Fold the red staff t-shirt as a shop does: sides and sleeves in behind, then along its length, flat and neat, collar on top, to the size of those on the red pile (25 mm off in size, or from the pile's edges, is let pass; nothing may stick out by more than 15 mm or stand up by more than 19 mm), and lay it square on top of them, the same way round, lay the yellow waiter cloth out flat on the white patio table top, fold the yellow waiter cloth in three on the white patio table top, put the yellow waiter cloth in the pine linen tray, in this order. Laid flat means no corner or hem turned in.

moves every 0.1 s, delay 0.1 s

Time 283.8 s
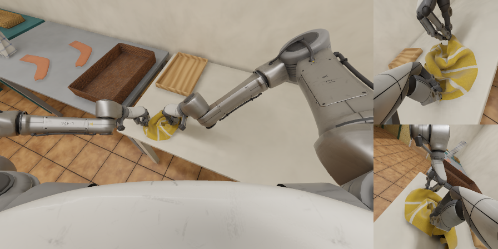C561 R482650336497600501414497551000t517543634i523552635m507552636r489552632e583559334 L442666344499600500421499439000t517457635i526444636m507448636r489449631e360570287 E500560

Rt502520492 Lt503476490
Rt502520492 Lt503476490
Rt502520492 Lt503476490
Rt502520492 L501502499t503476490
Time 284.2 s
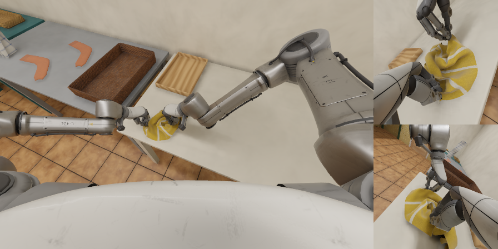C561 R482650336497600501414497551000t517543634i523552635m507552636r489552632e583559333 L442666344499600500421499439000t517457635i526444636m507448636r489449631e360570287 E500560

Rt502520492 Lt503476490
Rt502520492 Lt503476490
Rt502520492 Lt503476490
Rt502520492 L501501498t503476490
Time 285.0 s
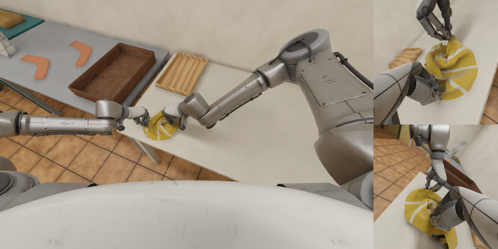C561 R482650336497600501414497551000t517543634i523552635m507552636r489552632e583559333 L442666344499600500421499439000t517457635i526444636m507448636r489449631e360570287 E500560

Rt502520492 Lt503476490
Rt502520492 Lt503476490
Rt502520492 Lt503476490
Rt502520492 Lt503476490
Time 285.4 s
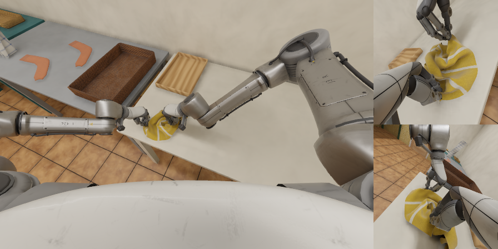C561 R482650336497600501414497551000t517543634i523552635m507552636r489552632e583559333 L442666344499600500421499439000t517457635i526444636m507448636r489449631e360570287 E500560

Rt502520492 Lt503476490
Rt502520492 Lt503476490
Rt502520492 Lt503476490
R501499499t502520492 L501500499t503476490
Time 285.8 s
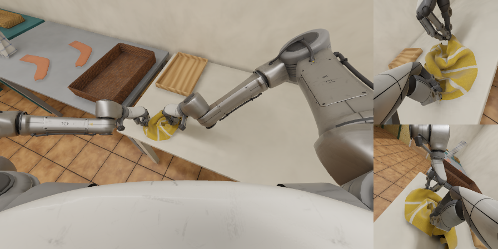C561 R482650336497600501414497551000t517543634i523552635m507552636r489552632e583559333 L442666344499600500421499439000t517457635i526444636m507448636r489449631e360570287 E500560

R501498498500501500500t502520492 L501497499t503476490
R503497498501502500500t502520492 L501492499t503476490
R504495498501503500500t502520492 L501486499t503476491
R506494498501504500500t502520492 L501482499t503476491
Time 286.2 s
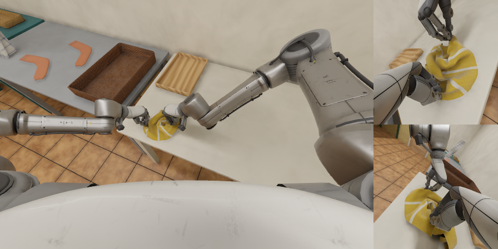C561 R483649335497600502416497554000t517543634i523552635m507552636r489552632e584559333 L442663344499600500421499439000t517457635i526444636m507447636r489449631e360567286 E500560

R507492498500505500500t502520492 L501479498t503476491
R509491498500506500500t502520492 L500478500501498500500t503476490
R511490498501507500500t502520492 L500479502501495499500t503476490
R511490498501507500500t502520492 L500481502501494499500t503476490
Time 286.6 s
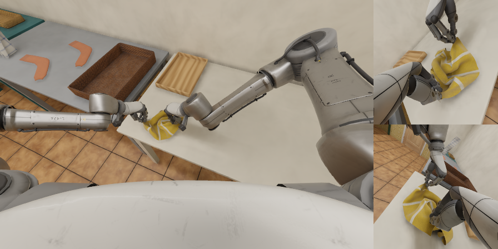C561 R486645335497600503421496561000t517543634i523552635m507551636r489552632e587558332 L442654344500600500423500436000t517457635i526444636m507447636r489449631e358562285 E500560

R511490499500506501500t502520492 L500483503501493499500t503476490
R511491499500506501500t502520492 L500485503501492498500t503476490
R511491499501506500500t502520492 L501487504501492498500t503476490
R511491500501507500500t502520492e506493499 L501486504502492498500t503476490
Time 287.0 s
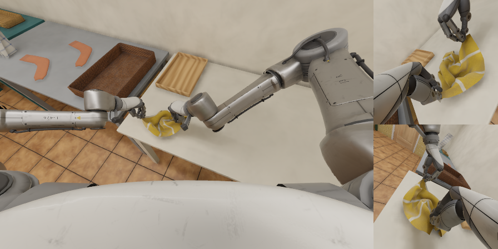C561 R490641335496600503427495568000t517543634i523552635m507551636r489552632e591557331 L441648346502600502431503428000t517457635i526444636m507447636r489449631e356562282 E500560

R511490500500507500500t502520492 L501485504502491499500t503476490
R512489501501507500500t502520492 L502484504502492499500t503476490
R514487502501508501500t502520492 L504483503502493499500t503476490
R514487502501508501500t502520492 L505482503502493499500t503476490
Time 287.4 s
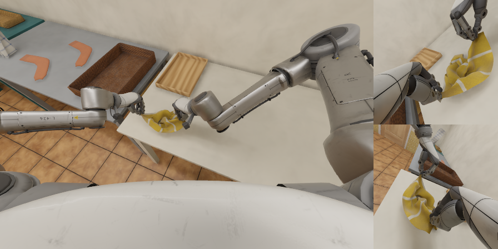C561 R496637336496600505435494576000t517543634i523552635m507551636r489552632e595554330 L442641349504600505440506420000t517457635i526444636m507447636r489449631e355562280 E500560

R514488503502508501500t502520492 L506483503502493499500t503476490
R513488503502508501500t502520492 L507484502502494499500t503476491
R513488504502509501500t502520492 L507484502502494499500t503476491
R512488504502508501500t502520492 L508485502502494499500t503476490
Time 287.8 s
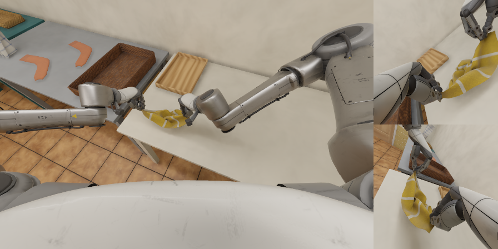C561 R501631338495600508446491584000t517543634i523552635m507551636r489552632e600553328 L444634350505600508449510415000t517456635i526444636m507447636r489449631e355563281 E500560

R513489505502508501500t502520492e507494497 L509485502502494499500t503476490i496513495
R511491504502507501500t502520492 L508488501502496500500t503476490
R507493503501504500500t502520492 L506492501501498500500t503476490e502498506
R504496501501502500500t502520492 L503495500501499500500t503476490i497514494
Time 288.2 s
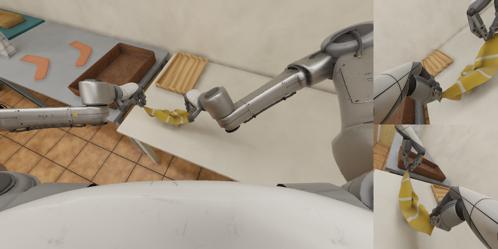C561 R505628340494599510454488588000t517543634i523552635m507551636r489552632e602551327 L447629352506599511455512412000t517456635i524443636m507447636r489449631e356563283 E500560

Rt502520492 Lt503476490
Rt502520492 Lt503476490
Rt502520492 Lt503476490
Rt502520492 Lt503476490
Rt502520492 Lt503476490
Rt502520492 Lt503476490
Rt502520492 Lt503476490
Rt502520492 Lt503476490
Rt502520492 Lt503476490e502509499
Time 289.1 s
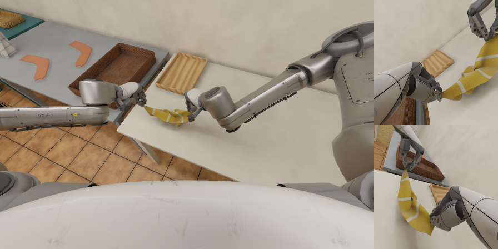C561 R505627341494599511455487588000t517543634i523552635m507551636r489552632e603551327 L447629352506599511455512412000t517456635i524443636m507447636r489449631e356563283 E500560

Rt502520492 Lt503476490e501521493
Rt502520492 Lt503476490e503531490
Rt502520492 Lt503476490e504536488
Rt502520492 L501499499t503476490e507537489
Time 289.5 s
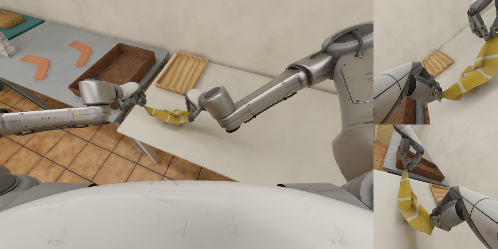C561 R505628341494599511455487588000t517543634i523552635m507551636r489552632e603551327 L447629352506599511455512412000t517456635i524443636m507447636r489449631e357574278 E500560

Rt502520492 Lt503476490e510539489
Rt502520492 Lt503476490e512541488
Rt502520492 Lt503476490e515543488
Rt502520492 Lt503476490e519544488
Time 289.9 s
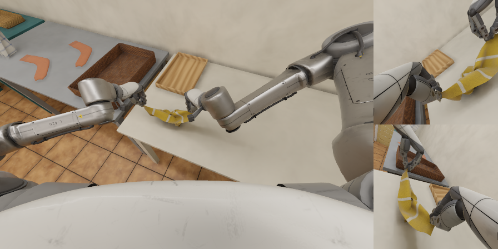C561 R505628341494599511455487588000t517543634i523552635m507551636r489552632e603551327 L447629352506599511455512412000t517456635i524443636m507447636r489449631e361591272 E500560

Rt502520492 Lt503476490e523544489
Rt502520492 Lt503476490e527544490
Rt502520492 Lt503476490e532545491
Rt502520492 Lt503476490e537544492
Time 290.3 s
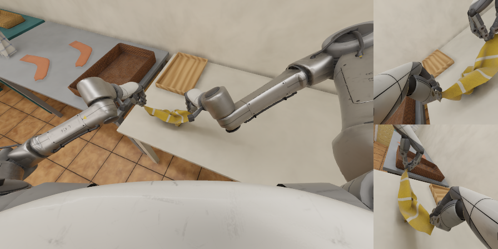C561 R505627341494599511455487588000t517543634i523552635m507551636r489552632e603551327 L447629352506599511455513412000t517456635i524443636m507447636r489449631e372610266 E500560

Rt502520492 Lt503476490e541542493
Rt502520492 Lt503476490e545539495
Rt502520492 Lt503476490e548536497
Rt502520492 Lt503476490e548531499
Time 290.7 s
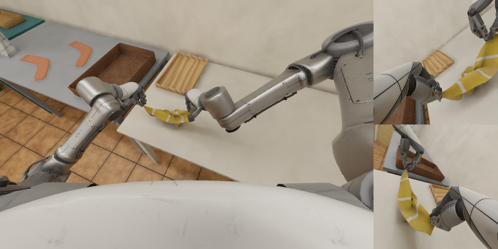C561 R505628341494599511455487588000t517543634i523552635m507551636r489552632e603551327 L447629352506599511455513412000t517456635i524443636m507447636r489449631e390628262 E500560

R500499499t502520492e507517495 Lt503476490e531518501
Rt502520492e513536489 Lt503476490
Rt502520492e513543486 Lt503476490
Rt502520492e511545484 Lt503476490
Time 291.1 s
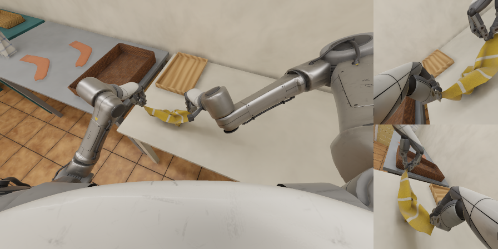C561 R505628341495599511455488588000t517543634i523552635m507551636r489552632e606563323 L447629352506599511455512412000t517456635i524443636m507447636r489449631e398632262 E500560

Rt502520492e508545483 Lt503476490
Rt502520492e505546481 Lt503476490
Rt502520492e502546480 Lt503476490
R500499499t502520492e499543480 Lt503476490
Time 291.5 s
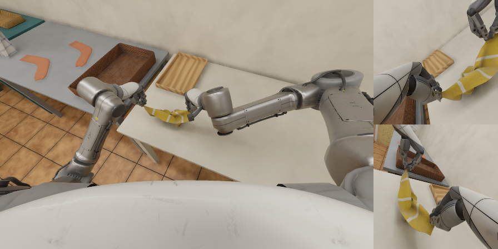C561 R505627341495599511455488588000t517543634i523552635m507551636r489552632e609583315 L447629352505599511455512412000t517456635i524443636m507447636r489449631e398632262 E500560

R502496499501502501500t502520492e499526487 L501495498500498500500t503476490
R504491500502504501500t502520492e499509495 L502490498501496499500t503476490
R506483501504506501500t502520492e500499501 L504482498503494498500t503476490
R508476502505508502500t502520492 L505474498505492498500t503476490
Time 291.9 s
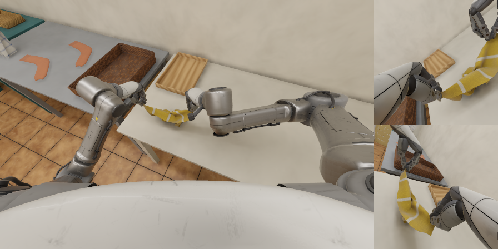C561 R506625341494599513458486590000t517543634i523552635m507551636r489552632e608589312 L448626351506599512459514410000t517456635i524443636m507447636r489449631e400633263 E500560

R510473503505510502500t502520492 L505470497505491499500t503476490
R510472503505510501500t502520492 L506470497505491499500t503476490
R510470504505509501500t502520492 L507469498505492498500t503476490
R510470506506508501500t502520492 L507469499505492498500t503476490e524502521
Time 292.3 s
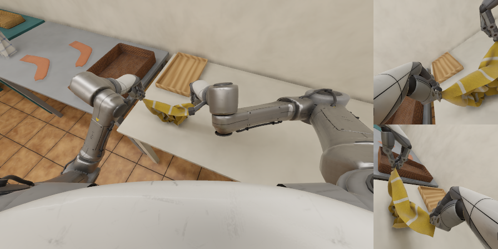C561 R510613343493598521472478593000t517543634i523552635m507551636r489552632e608587314 L450613351507598521472522407000t517456635i524443636m507447636r489449631e404633270 E500560

R509472506506506501500t502520492e493515496 L506471501505494499500t503476490e564513521
R508475506505505501500t502520492e483542486 L506474501505496500500t503476490e594515521
R511476507504505501500t502520492e478544485 L508475501504496500500t503476490e582504522
R512474508505505500500t502520492e481529491 L508474503504496500500t503476490e545493524
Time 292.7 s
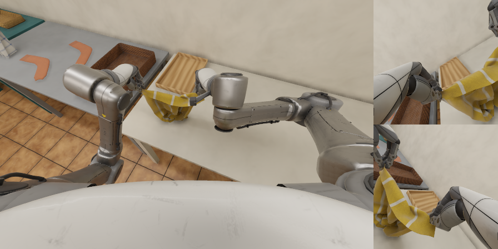C561 R514601347493596528481471594000t517543634i523552635m507551636r489552632e602598310 L452601352507595529480530407000t517456635i524443636m507448636r489449631e435637279 E500560

R510473510506504500500t502520492e487512498 L507472506504496500500t503476490e511487525
R508472512506504500500t502520492e494498504 L508472509505496500500t503476490e487485527
R509473512505504500500t502520492 L509473510505497500500t503476490e475482527
R510473512505504500500t502520492 L509473511504497500500t503476490e472480528
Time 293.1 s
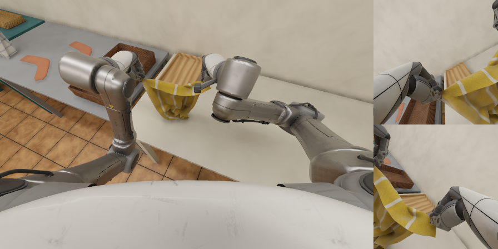C561 R519590352494593536487464592000t517543634i523552635m507551636r489552632e599599311 L456589356506593536486536408000t517456635i524443636m507448636r489449631e433631290 E500560

R511472512505503500500t502520492 L510472511505497499500t503476490e474477528
R511472512505503500500t502520492e510477509 L509473511505498499500t503476490e486479526
R510471511505503500500t502520492e510476509 L508472510505499499500t503476490e500481524
R509470511505502500500t502520492e506480508 L509471509505499499500t503476490e507482523
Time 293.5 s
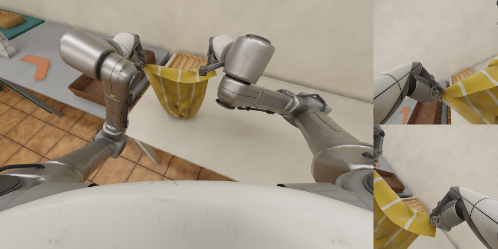C561 R524577358496590542491457590000t517543634i523552635m507551636r489552632e602590315 L460577361505591542489542410000t517456635i524443636m507448636r489449631e427621302 E500560

R508471510505501501500t502520492e504483506 L508471508505498499500t503476490e508481522
R508471510505502501500t502520492 L507470508505498500500t503476490
R507470509505502500500t502520492 L507470507504499500500t503476490
R507469509504501500500t502520492 L506470507504499499500t503476490
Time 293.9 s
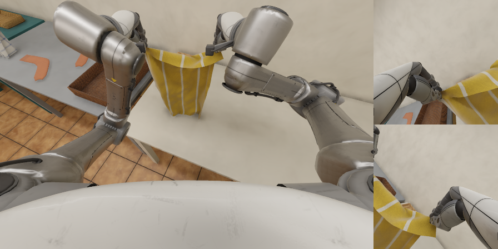C561 R528565363497587548494451587000t517543634i523552635m507551636r489552632e603583318 L464565366504588548492548413000t517456635i524443636m507448636r489449631e431612312 E500560

R507469509504501500500t502520492 L506470507505498499500t503476490
R507469509505501500500t502520492 L506469507505498500500t503476490
R506470508505501500500t502520492 L506469506504499500500t503476490
R505470508504501500500t502520492e503481505 L506470506504499500500t503476490
